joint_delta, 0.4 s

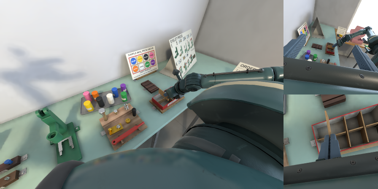R joints 70 107 -96 134 47 -41 -129, 348 -421 96, 57 -4 -82, -7 -100 0, 2. L joints 69 36 -23 81 -51 82 -38, 500 149 480, -2 -100 -7, -100 2 7, 110. Torso joints 443. Base. Head -36 45. Camera 95 -48 517, 57 -42 -70, -59 -81 0

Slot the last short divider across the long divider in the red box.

R479508500486525548434498 L500500500501500500500500 B500500500
